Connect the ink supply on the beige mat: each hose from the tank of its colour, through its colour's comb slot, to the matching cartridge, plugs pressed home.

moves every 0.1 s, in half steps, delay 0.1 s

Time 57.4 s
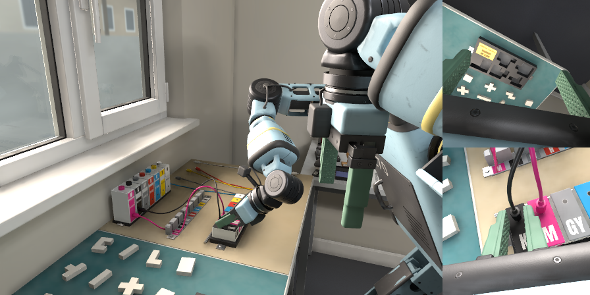C518 R500619442431565533543500590020e531542490 L539551344500600500493500400110e579528287

R518452492499500498500e502464504
R508424499495498489500e506444528
R491406510490498476510e512432562
R475406522485496465500e518438586
R462414527484494457500e523454588 Le502498499
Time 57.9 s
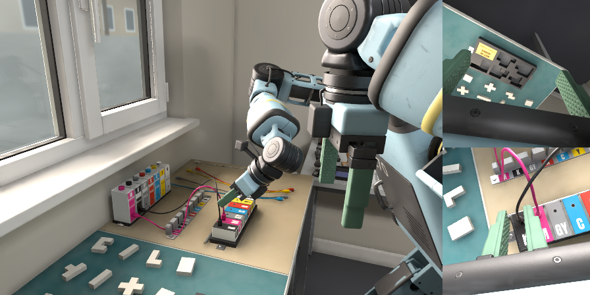C518 R500598444442577526541500591030e534528502 L539551344500600500493500400110e579528287

R444428533481494451500
R433450537480494450500
R425476539480494454500
R423506538482494458500
R427526534486494462500
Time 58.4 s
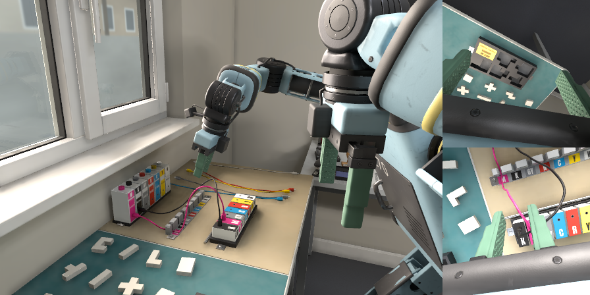C518 R481587454480598508536500593030e536530513 L539551344500600500493500400110e579528287

R433538527489496470500
R444540522494498481500
R457534516497498493500
R472522510
R487510506
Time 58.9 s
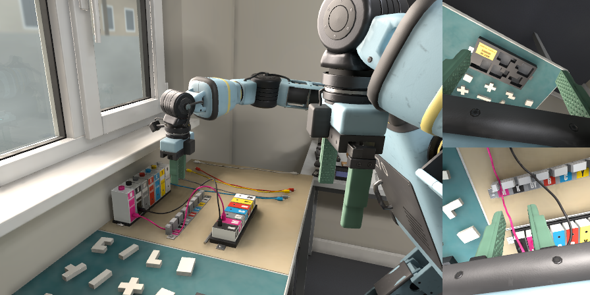C518 R468596459495600501533501594030e533539504 L539551344500600500493500400110e579528287

hold
hold
hold
R507510510501484497500
R513520520500468496500
R520528531500456496500
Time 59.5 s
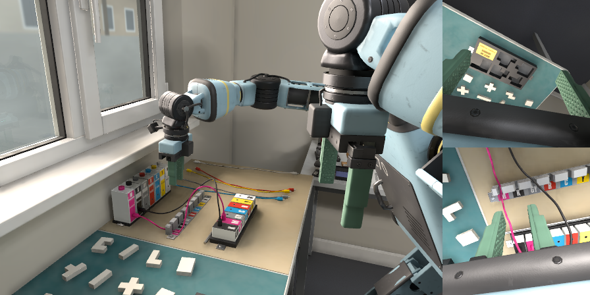C518 R468598461496600502525500597030e533540507 L539551344500600500493500400110e579528287

R522530536499448494500
R523532538499444494500
R523536534498448494500
R518548527498460496500
R510554518499474498500
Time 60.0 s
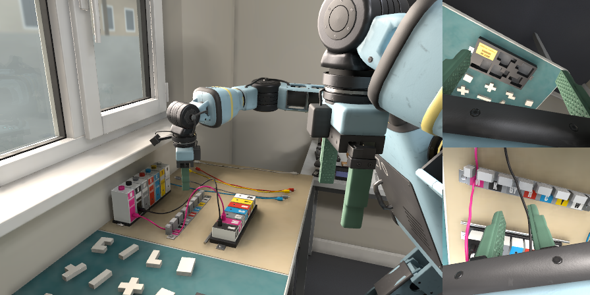C518 R474606469500600500482500598030e536544516 L539551344500600500493500400110e579528287

R506550508
R501538502500498500470
R500522500
R500508500500500500500
hold
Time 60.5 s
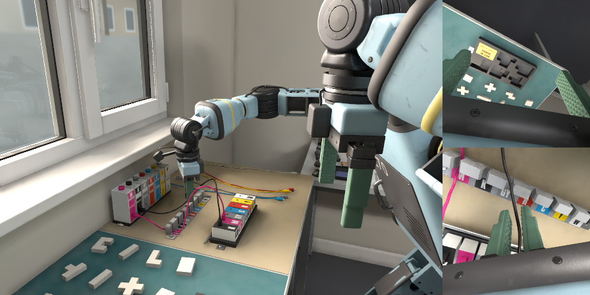C518 R475617472500600500471500596007e536549518 L539551344500600500493500400110e579528287

R499500498502502499500
R496502480501518497500
R494504461500534496500
R493506453500542496500
R490506452500544496500
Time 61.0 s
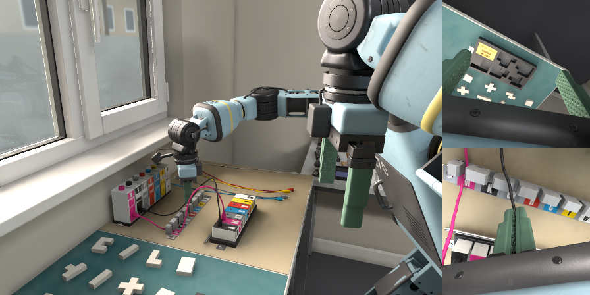C518 R474618466503600500487500599002e534551510 L539551344500600500493500400110e579528287

R490506452500544496500
R492506456502540495500
R496504471501524497500
R500500489500508500500
hold
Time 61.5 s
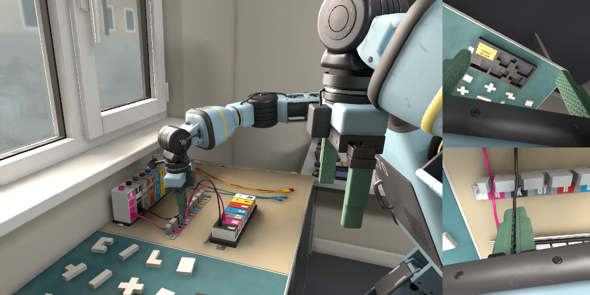C518 R473619456507600499519500598002e532552500 L539551344500600500493500400110e579528287

R499500503
hold
R500502500500504500500
R501510502499522498500
R502522506498538496500
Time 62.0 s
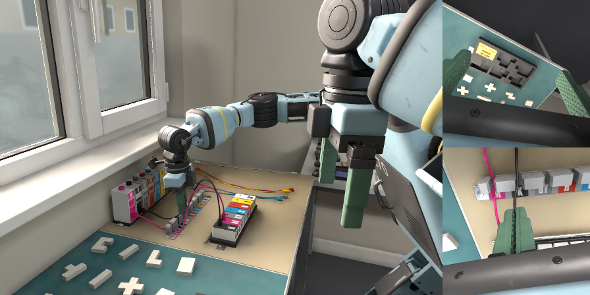C518 R472619456507600498523500597002e532553500 L539551344500600500493500400110e579528287

R502534506499530498500
R501540502
R504544500500502500500
R504540500
R503526503
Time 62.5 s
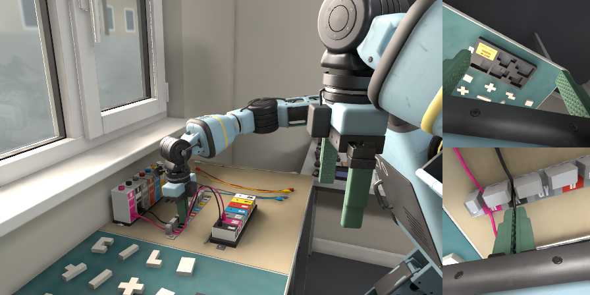C518 R473629457508600496539500592002e533559500 L539551344500600500493500400110e579528287

hold
hold
R499504503502500499500
hold
hold
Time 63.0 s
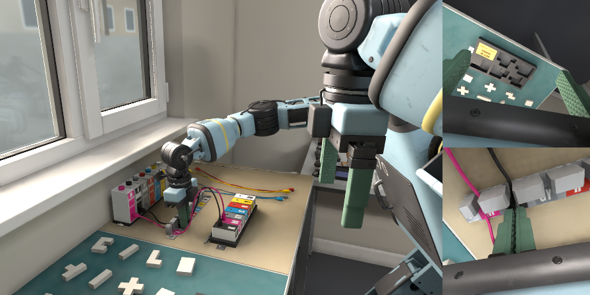C518 R474631457508600496539500592002e533559500 L539551344500600500493500400110e579528287

hold
hold
hold
hold
hold
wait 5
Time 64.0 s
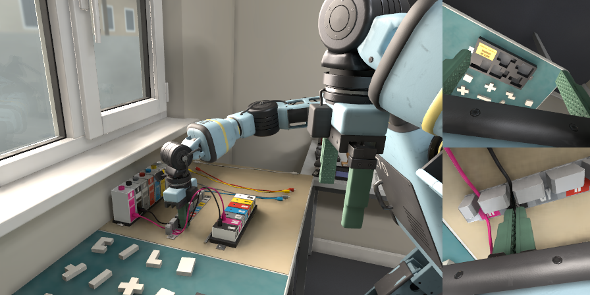C518 R474631457508600497539500592002e533559499 L539551344500600500493500400110e579528287

R499504503500500500517
hold
hold
hold
R497498503500500500510
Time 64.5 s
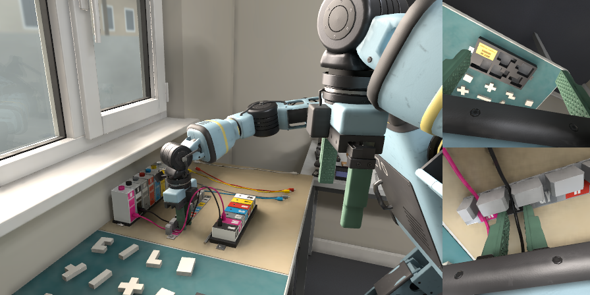C518 R474631457508600496539500592019e533559500 L539551344500600500493500400110e579528287

R490496511
R486484513
R488464507
R479444507503500507500
R459428516509500520500
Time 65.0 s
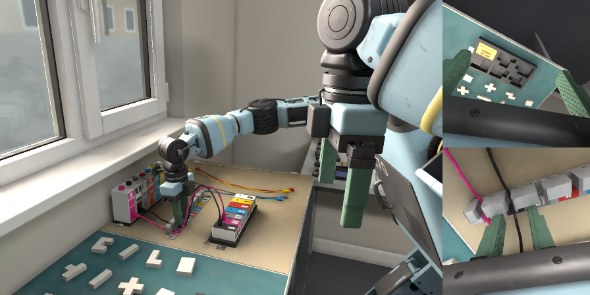C518 R471625459507600497539500592029e533556499 L539551344500600500493500400110e579528287

R447410538508494525500e498438525
R471418558502478510500
R493436575499460498496
R505454578499440492500
R513470575499426487500
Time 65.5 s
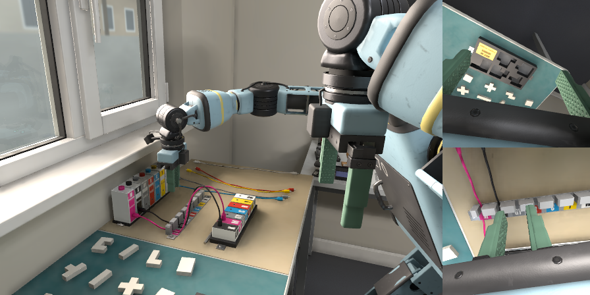C518 R464605476499600500511500599025e534544510 L539551344500600500493500400110e579528287

R517480569501424487500
R517484565502422488500
R515488561502422488500
R515492561504424489500
R515494559507424491500
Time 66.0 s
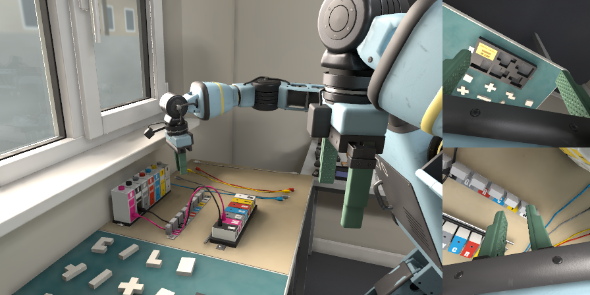C518 R469601494507600506442500581025e537542519 L539551344500600500493500400110e579528287

R513496560509422490500
R512498558509422492500
R512500558508422494500
R510502559509422496500
R508506560510424498500
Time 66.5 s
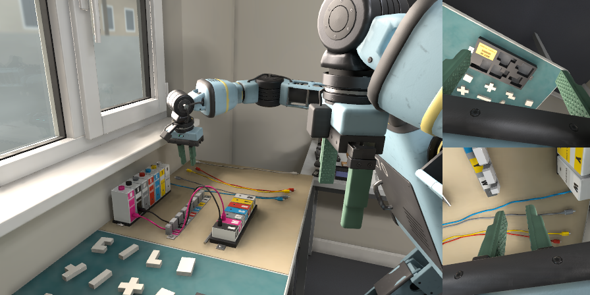C518 R472601510504598520402499521025e541541529 L539551344500600500493500400110e579528287

R506508560510424498500e530490550
R503512562511424500500e533492551
R498516562512422502500e536500552
R494524561510422502500e540506552
R488528562509424505500
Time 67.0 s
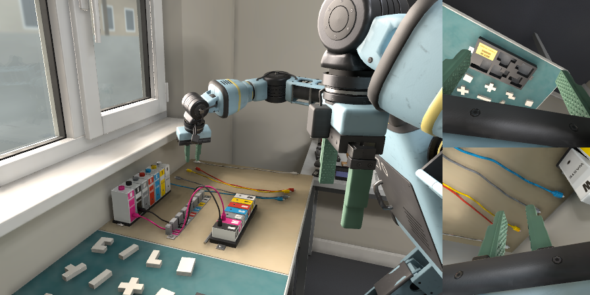C518 R472604525487595527410500457025e548540540 L539551344500600500493500400110e579528287

R480538561508424508500
R473548558506424508500
R461552552503430507500
R452558545503442507500
R453556533502462506500
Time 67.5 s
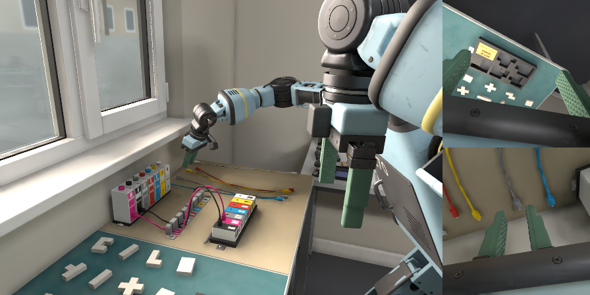C518 R463617542463592515462500408025e557548550 L539551344500600500493500400110e579528287

R463544520
R475526508
hold
hold
hold
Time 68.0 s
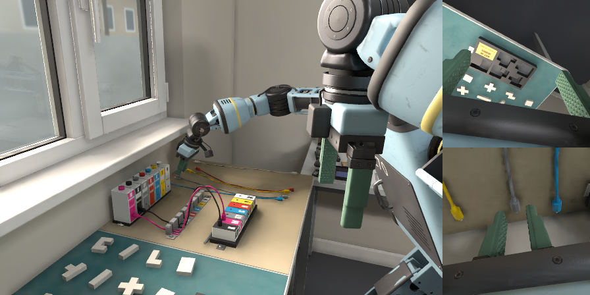C518 R458624545461591513468500405025e553553546 L539551344500600500493500400110e579528287

hold
R493524503500508500496
R489546505500514500500
R493542503500512500500
R496518502
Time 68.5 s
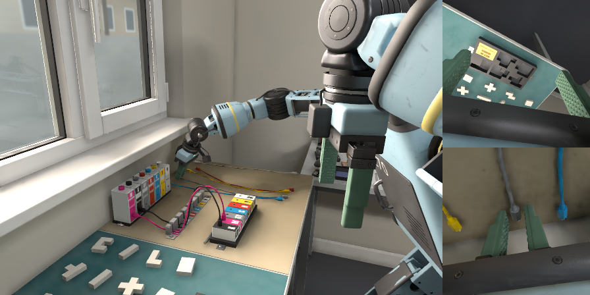C518 R457631545462591516461500408021e551556542 L539551344500600500493500400110e579528287

hold
R502502499
hold
R500502500500500500479
hold
hold
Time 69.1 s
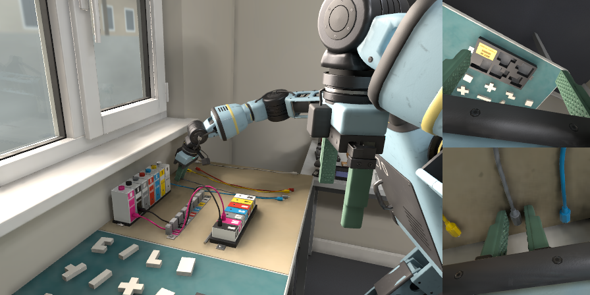C518 R457631545462591516461500408021e551557542 L539551344500600500493500400110e579528287

hold
hold
hold
R518476490
R535448474
R537428449498498501500
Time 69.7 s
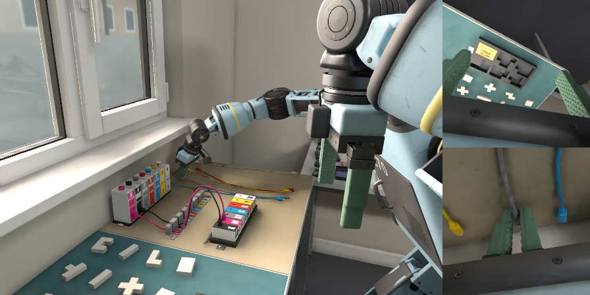C518 R460626543462591516461500408011e554553547 L539551344500600500493500400110e579528287

R530426424496498500500e518450521
R514434402494498501500
R500450389492498501500
R486470382493496503500
R477484381493496503500
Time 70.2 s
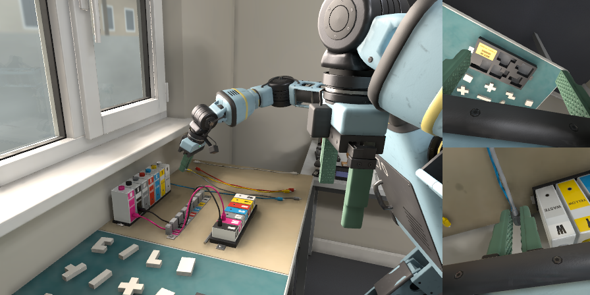C518 R463611520461591511463495407011e554545547 L539551344500600500493500400110e579528287

R471502382493496503500
R465514384493496503500
R462526388493498503500e451518421
R463536394494498502500e455520415
R466542412496498502500
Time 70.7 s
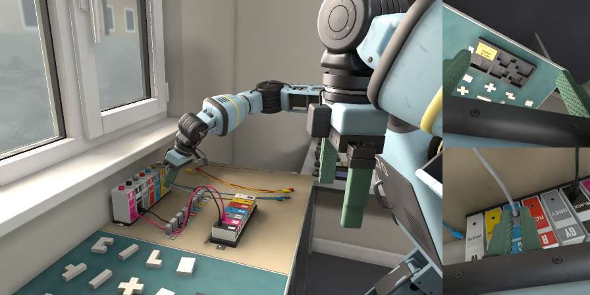C518 R454615488458591503466488407011e542547530 L539551344500600500493500400110e579528287

R469544433496498502500
R475538458
R484530479
R492518492
hold
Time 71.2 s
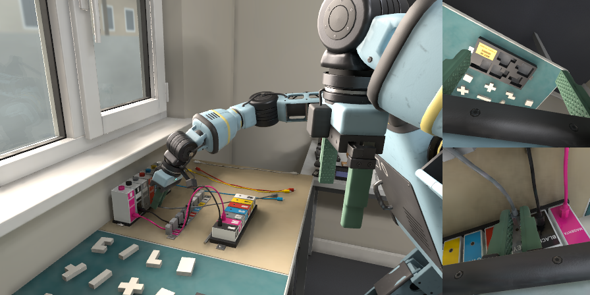C518 R448625475458591501467486407011e535555513 L539551344500600500493500400110e579528287

hold
hold
hold
hold
hold
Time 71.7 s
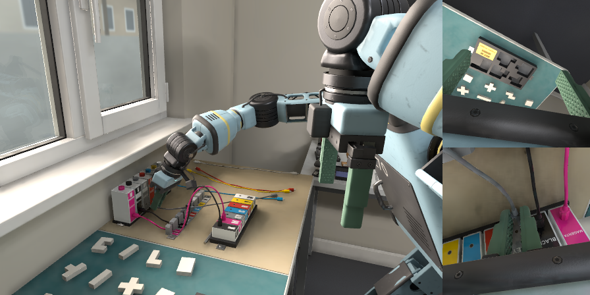C518 R448625475458591501467486407011e535555513 L539551344500600500493500400110e579528287

R493500509
R488502518
R485502515499500498500
R482500510
R483500505
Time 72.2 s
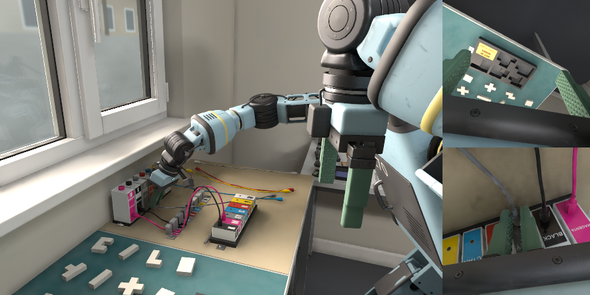C518 R445625478458591501467486407011e535556511 L539551344500600500493500400110e579528287

R486500504
hold
hold
hold
R488500503
R485500505
